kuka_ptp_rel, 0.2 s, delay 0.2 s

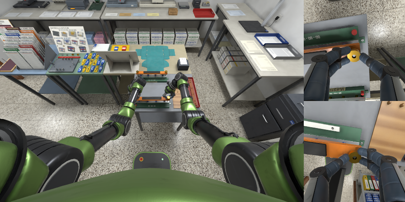R joints -1 30 56 38 -96 76, 628 -146 125, 0 -2 -100, 26 -96 2, 17, tips 0 -18 145, 12 15 146, -12 16 147. L joints -14 27 62 -39 -90 -89, 625 158 125, -1 -1 -100, 22 98 -2, 17, tips 0 18 144, 12 -16 146, -12 -15 146. Torso joints 832. Base. Camera 103 2 961, 50 0 -87, 1 -100 0

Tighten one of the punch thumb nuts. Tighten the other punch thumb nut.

R: PTP_REL {A1 -1.67, A2 -3.97, A3 5.84, A4 -7.79, A5 11.75, A6 21.30}
R: GRIP(2.1)
L: PTP_REL {A1 2.57, A2 -2.85, A3 4.13, A4 13.38, A5 10.12, A6 -26.14}
L: GRIP(2.1)
